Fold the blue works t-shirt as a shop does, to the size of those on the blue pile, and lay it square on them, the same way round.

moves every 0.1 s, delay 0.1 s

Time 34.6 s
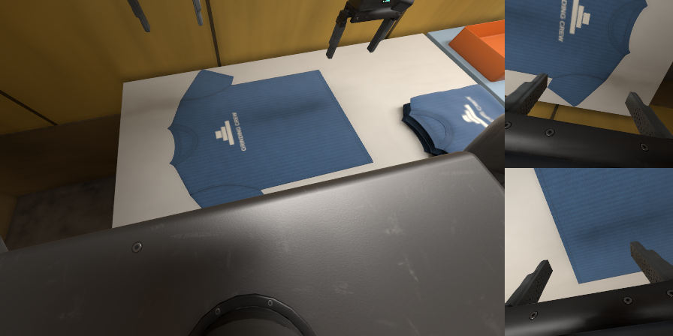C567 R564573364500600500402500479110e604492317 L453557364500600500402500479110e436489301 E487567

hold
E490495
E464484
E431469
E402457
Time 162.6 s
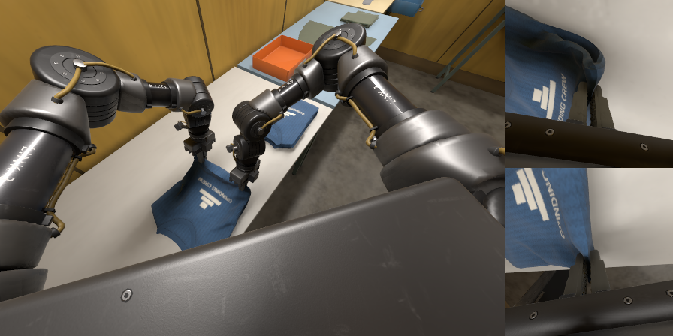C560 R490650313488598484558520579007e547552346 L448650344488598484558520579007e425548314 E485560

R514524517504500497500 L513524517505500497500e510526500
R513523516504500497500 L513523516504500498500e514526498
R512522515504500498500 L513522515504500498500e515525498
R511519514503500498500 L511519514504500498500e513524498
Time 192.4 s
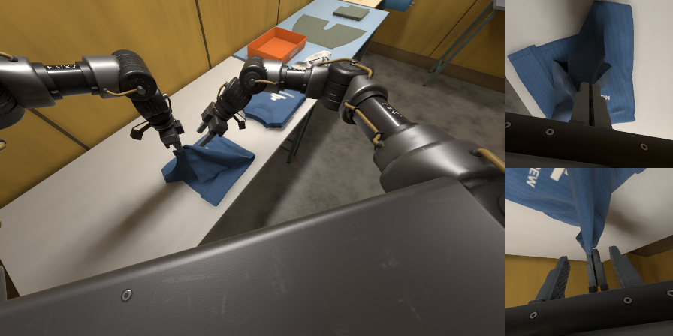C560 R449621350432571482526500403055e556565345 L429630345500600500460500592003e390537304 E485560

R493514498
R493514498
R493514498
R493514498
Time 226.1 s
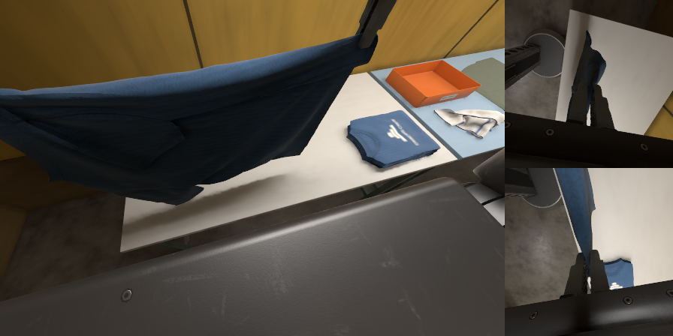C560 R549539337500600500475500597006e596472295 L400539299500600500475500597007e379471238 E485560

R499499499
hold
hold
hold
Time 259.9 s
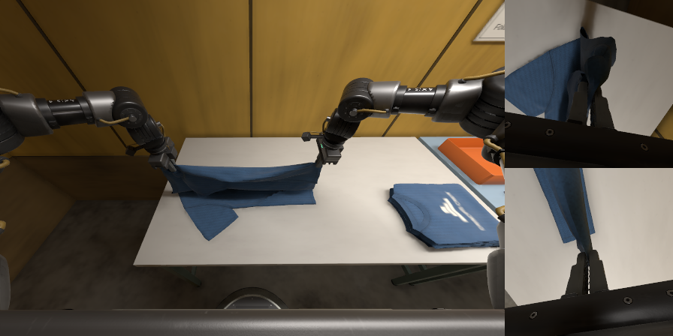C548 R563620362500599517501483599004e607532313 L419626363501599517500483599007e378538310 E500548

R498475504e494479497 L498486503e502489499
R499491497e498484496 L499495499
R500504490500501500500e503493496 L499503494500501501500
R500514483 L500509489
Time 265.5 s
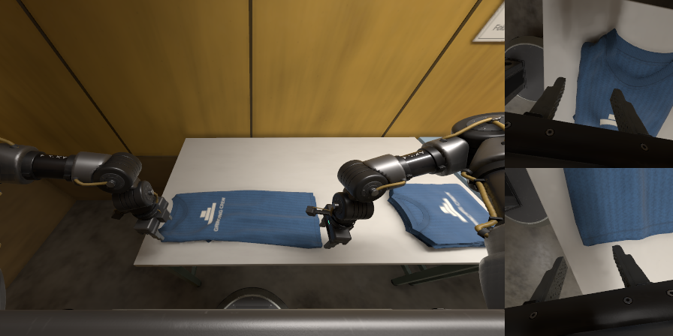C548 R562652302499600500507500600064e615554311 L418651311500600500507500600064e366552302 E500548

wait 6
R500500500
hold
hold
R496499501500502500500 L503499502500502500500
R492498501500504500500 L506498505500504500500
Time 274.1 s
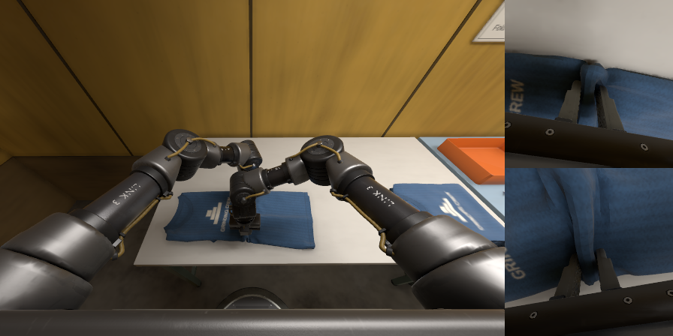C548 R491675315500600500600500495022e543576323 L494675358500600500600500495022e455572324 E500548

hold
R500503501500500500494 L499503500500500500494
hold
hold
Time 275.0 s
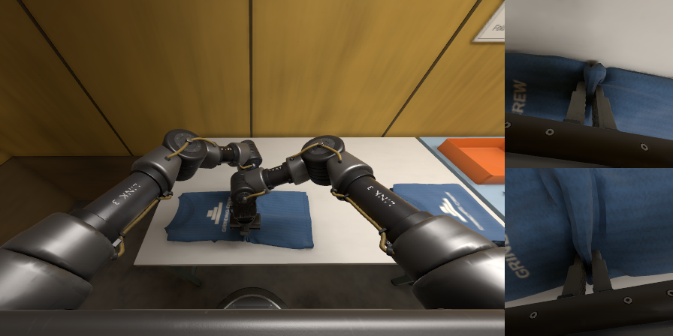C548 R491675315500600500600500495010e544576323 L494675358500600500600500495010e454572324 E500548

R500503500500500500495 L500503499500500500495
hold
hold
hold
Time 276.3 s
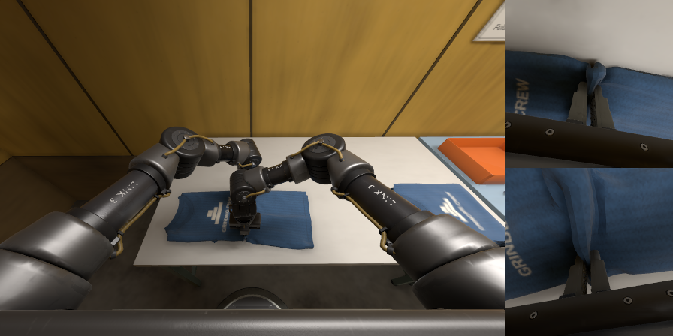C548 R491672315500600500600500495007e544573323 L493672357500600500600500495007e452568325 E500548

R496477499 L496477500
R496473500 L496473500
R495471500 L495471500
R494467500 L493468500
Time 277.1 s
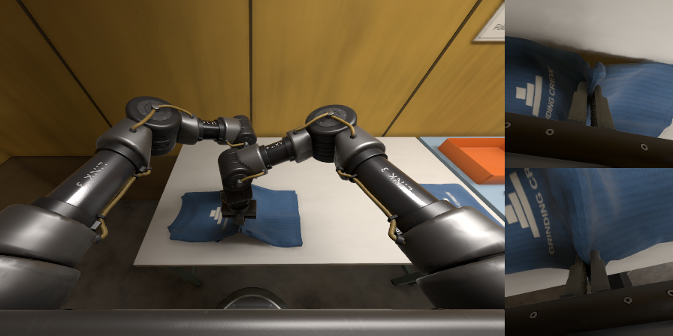C548 R486647315499600501600501495007e541551325 L488647358499600501600501495007e442549328 E500548

R490466501499499503500e502477500 L489466500499500504500
R489467500500499504500e502478499 L488467500500500505500
R488466500500500504500e500472498 L487466500500499504500e498469496
R487466500500500504500e500466496 L487466500500499504500e500466495
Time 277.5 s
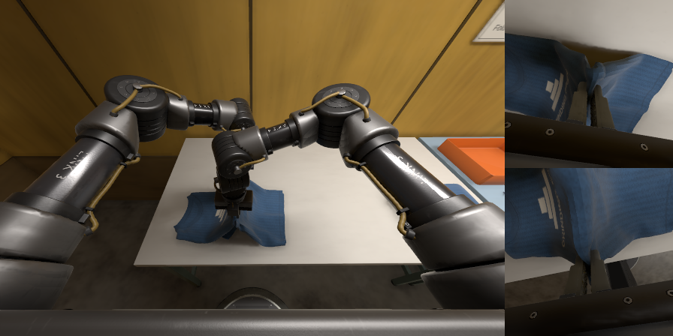C548 R481633315494600500600506497007e542541324 L484633358494600501600506496007e440538327 E500548

R488466500500499504500e501469496 L486466500500499504500e501468494
R489466499500498505500 L487466499500499505500e501467492
R490465499500498505500 L487465499499498505500e503467491
R490465499500498505500 L488465499499498505500
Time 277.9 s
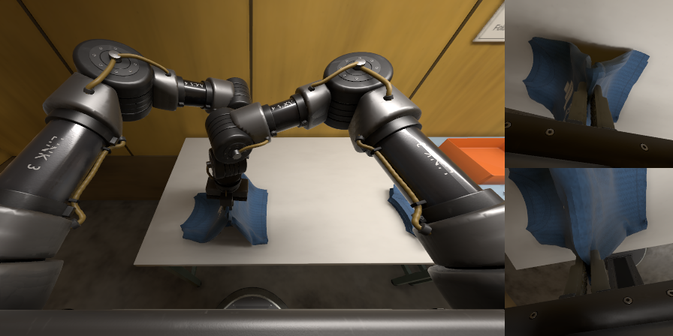C548 R477619315488599500599512498007e543530323 L478619358488599501599512498007e440525324 E500548

R490466499500498505500 L487465498500497505500e503471490
R490466498500497505500 L485466497500497505500e504469488
R490466497500496505500 L484466497500496506500e505471487
R491467496499496505500 L484467496499496506500e507471486
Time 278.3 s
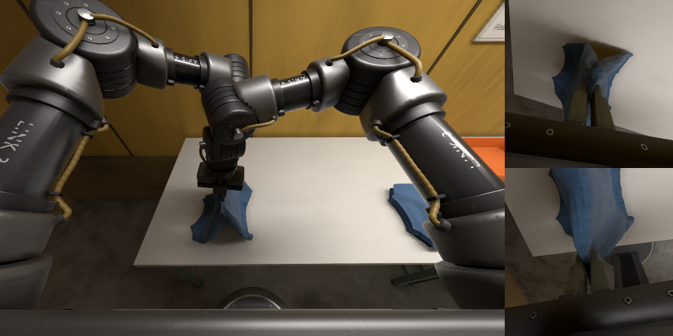C548 R473605315481598500598519502007e546522321 L472605357481598500598519502007e441512320 E500548

R491469495499496505500 L484468495499496506500e506473486
R490469494499495506500 L483468493499495506500e504473485
R489468490499494506500 L481468489499494506500e504472482
R489468486499493506500 L479468485499493506500e501472482
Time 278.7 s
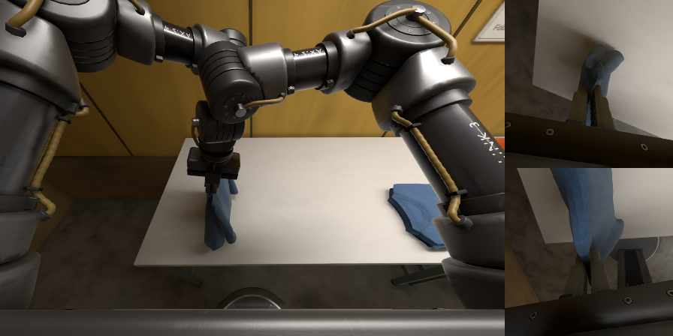C548 R469592313473596497596527508007e548516319 L465592355474596498596526508007e442501313 E500548

R489469482499492506500 L478469480499492506500e499473481
R490473480499491506500 L477473477499491506500e497474481
R490478478499491506500 L476478476499491506500e494478483
R489484478499491505500 L477484476498491505500
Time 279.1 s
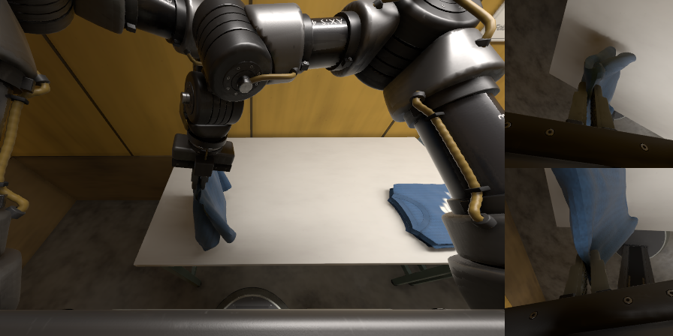C548 R465581307467594493593534517007e549512318 L457581348467594494593533517007e441492307 E500548

R489489479499491505500 L477489475498491505500e488486488
R488492478498491504500 L476492474498491505500e489484486
R489493476498491504500 L476493472498491504500e486486487
R489494474498491504500 L477494470498491504500
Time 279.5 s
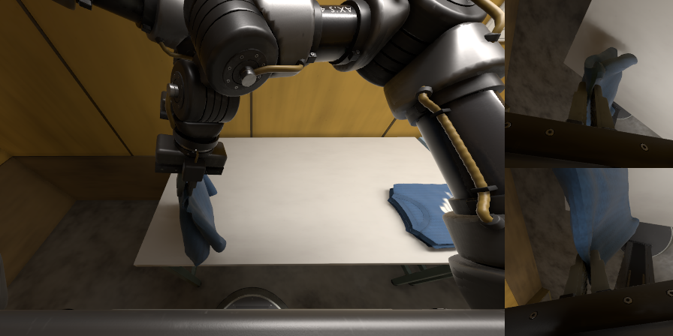C548 R459575296462591487586541529007e547511317 L446576336462591487587541529007e434484300 E500548

R489495474499491504500 L476494468499490504500
R488495473498490504500 L476495467498490504500
R489496473498490503500 L476496466498490503500
R489497472498490503500 L476497466498490503500
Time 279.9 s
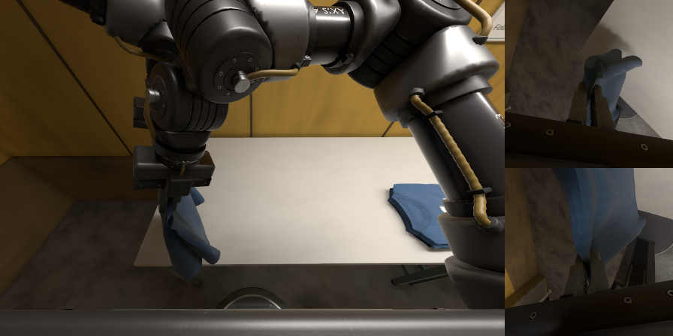C548 R455573286459589479579546540007e543512317 L436574323459589480580545540007e423481297 E500548

R490497473499491503500 L478497466498491502500
R491498475499492502500 L481497468498491502500e476495487
R492498477499492501500 L483498471499492502500e479495487
R493498481499493501500 L486498476499493501500
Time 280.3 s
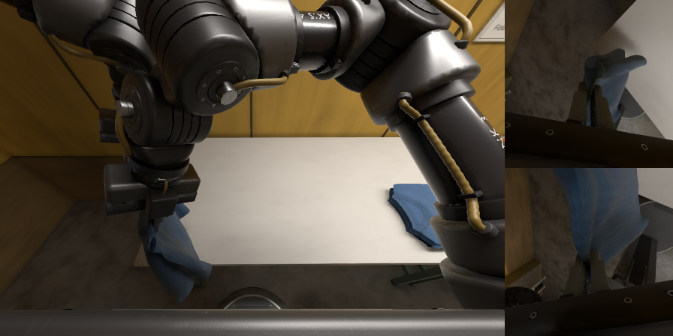C548 R451572275460587473573549548007e537512315 L427572310460588473573548549007e413479291 E500548

R494499484499494501500 L488499479499495501500
R496500488499496501500 L491499484499496501500
R497500490500497501500 L494500488499497501500
L497500493
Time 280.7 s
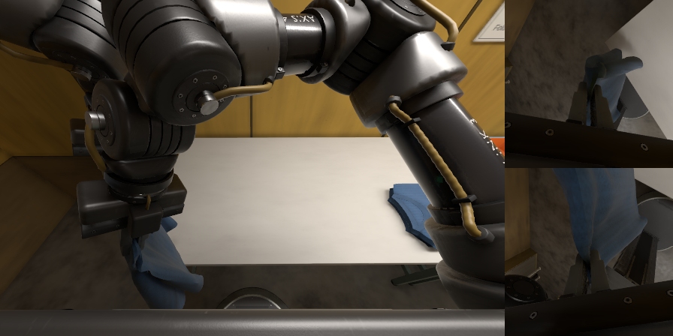C548 R448572269461587469569550553007e534513314 L423572302461587470569549553007e407479289 E500548

hold
L500499500500499500500
hold
hold
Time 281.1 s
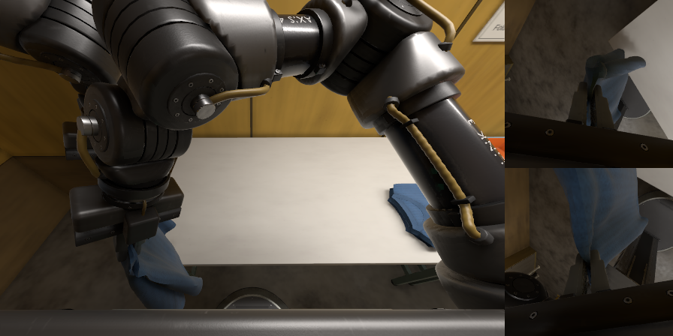C548 R448572268461587469568550554007e533513314 L421572301461587469568550554007e405479288 E500548

hold
hold
hold
hold
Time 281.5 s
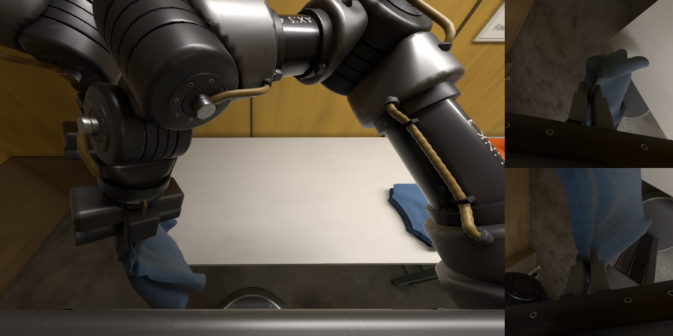C548 R448572268461587469568550554007e533513314 L421572301461587469568550554007e405479288 E500548

hold
hold
hold
hold
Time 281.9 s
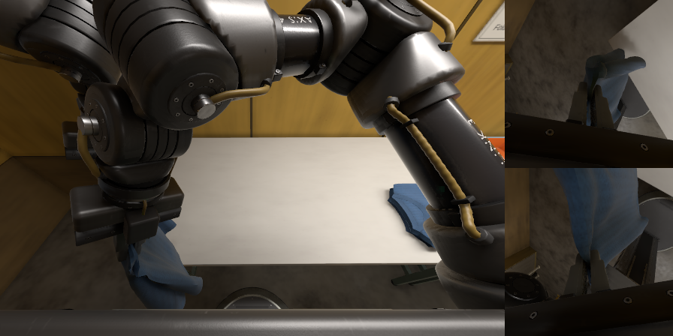C548 R448572268461587469568550554007e533513314 L421572301461587469568550554007e405479288 E500548

hold
hold
hold
hold
hold
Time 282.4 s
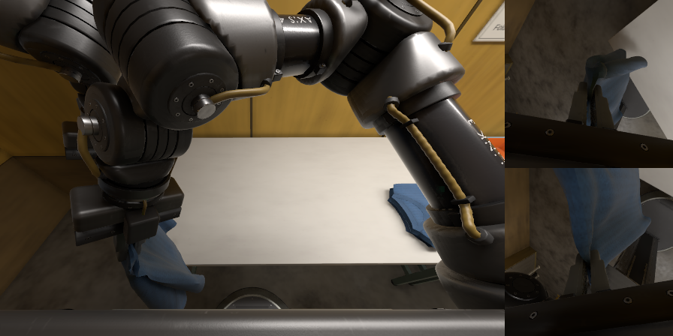C548 R448572268461587469568550554007e533513314 L421572301461587469568550554007e405479288 E500548

hold
hold
hold
hold
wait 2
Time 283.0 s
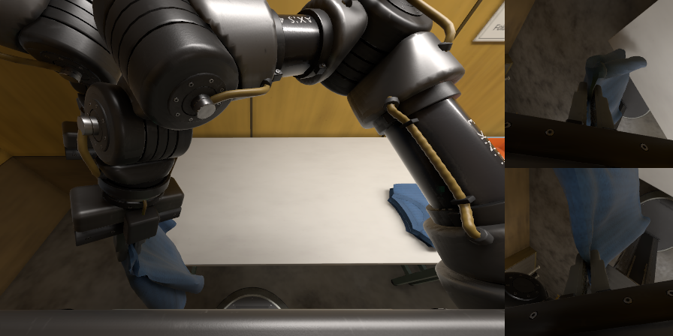C548 R448572268461587469568550554007e533513314 L421572301461587469568550554007e405479288 E500548

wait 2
B500500499
B500500495
B501500489
B501500481
B502500474
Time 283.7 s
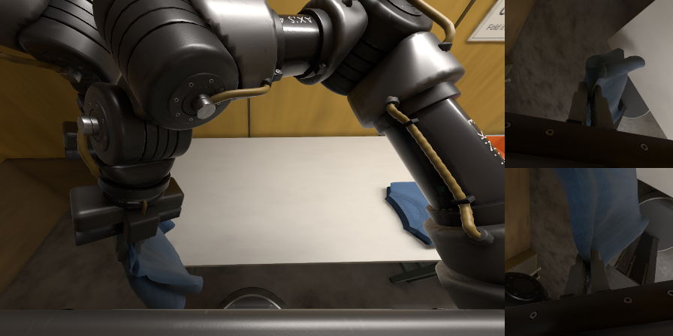C548 R448572268461587469568550554007e534513314 L422572301461587469568550554007e406479288 E500548

L502500501 B502500468
B503500461
B503500455
L501499500 B503500449
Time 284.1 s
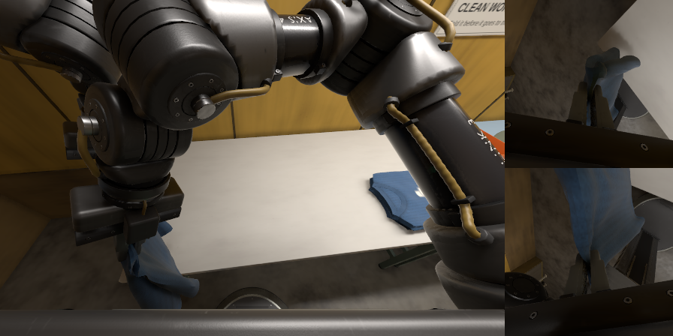C548 R448572268461587469568550554007e533513314 L422572301461587469568550554007e406479288 E500548

B503500444
L502499500 B504500439
B505500435
B505500430
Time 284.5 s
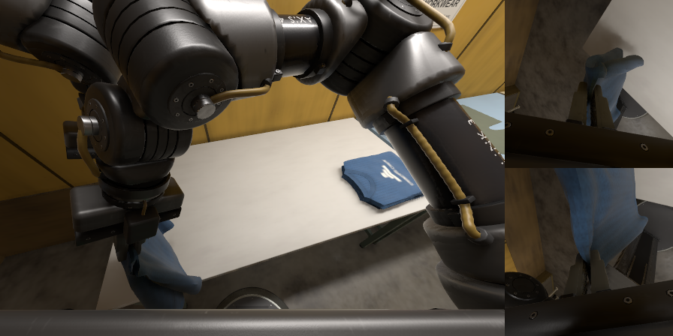C548 R448572268461587469568550554007e533513314 L422572301461587469568550554007e406479289 E500548

B505500425
B505500423
L501499499500501500500 B505500420
B505500418
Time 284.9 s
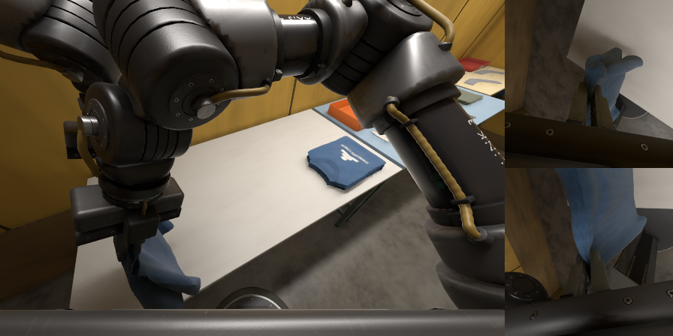C548 R448572268461587469568550554007e533513314 L422572301461587469568550554007e406479288 E500548

R501499500 B506499415
B506499414
B506499413
B506499413
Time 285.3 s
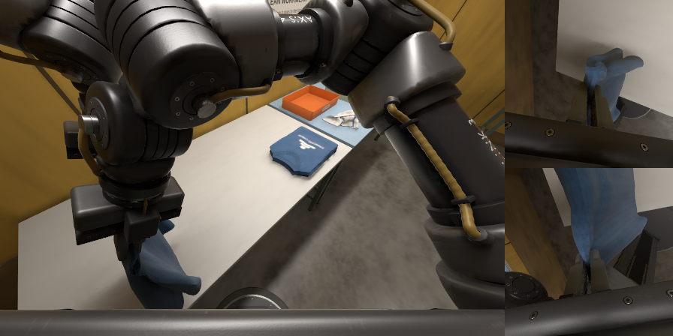C548 R448572268461587469567550554007e530513315 L422572301461587469568550554007e404479285 E500548

B506499415
B505499415
R501500499 B505499418
B505499421
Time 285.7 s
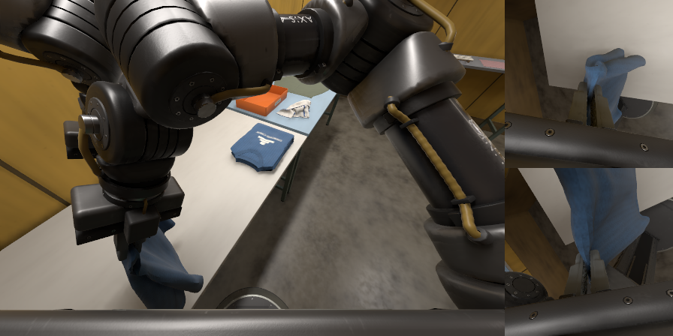C548 R448572268461586469567550554007e533513314 L422572301461587469568550554007e406479288 E500548

B505499422
B505499425
B505500430
L500500499 B505500433
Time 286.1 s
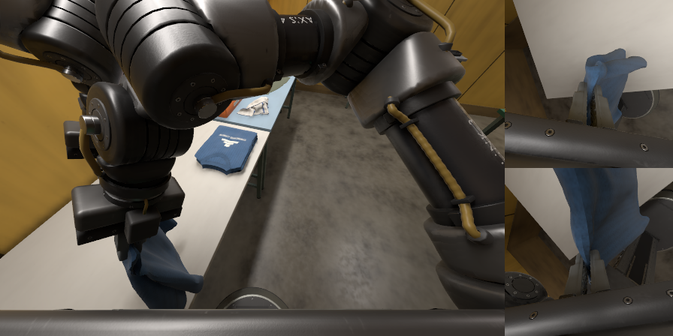C548 R448572268461586469567550554007e533513314 L422572301461587469568550554007e406479288 E500548

B504500437
B503500443
B503500448
B503500455
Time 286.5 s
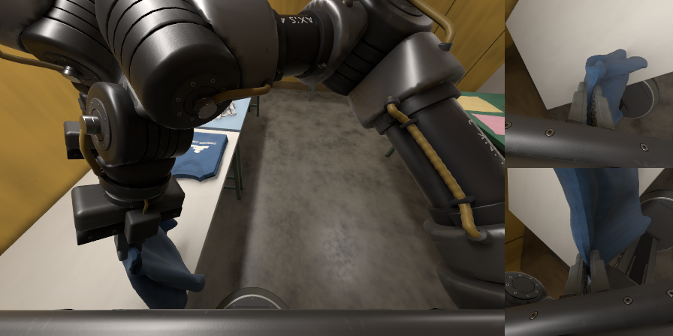C548 R448572268461586469567550554007e533513314 L422572301461587469568550554007e406479288 E500548

R499500499 B503500460
R499500499 L499500499 B502500465
B502500473
B501500480
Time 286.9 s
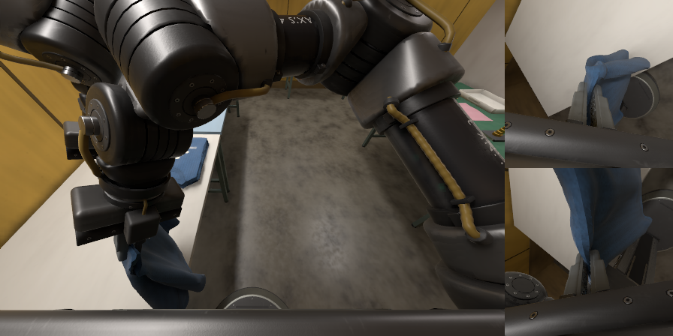C548 R448572268461586469567550554007e533513314 L422572301461587469568550554007e405479288 E500548

B501500487
R499499499 L499499499 B500500494
B503500498
B510500500
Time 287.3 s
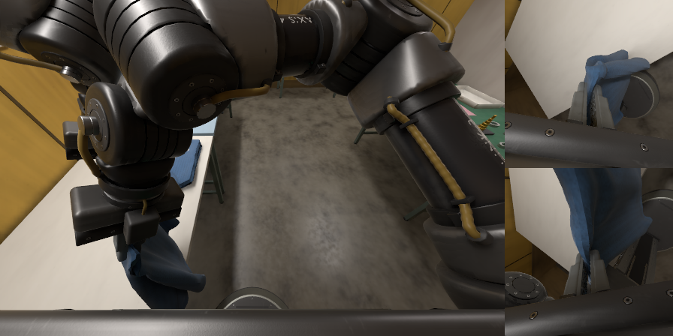C548 R448572268461587469567550554007e533513314 L422572301461587469568550554007e405479289 E500548

B520500501
B530500501
R501501505 B539500501
B546500501
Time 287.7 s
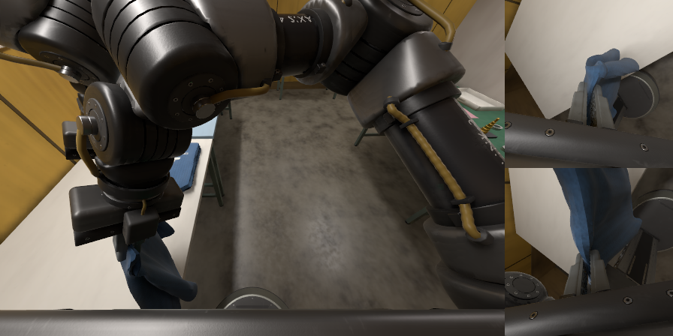C548 R448572268461587469567550554007e533513315 L422572301461587469568550554007e405479289 E500548

B553500501
B560500501
B563500501
B567500501
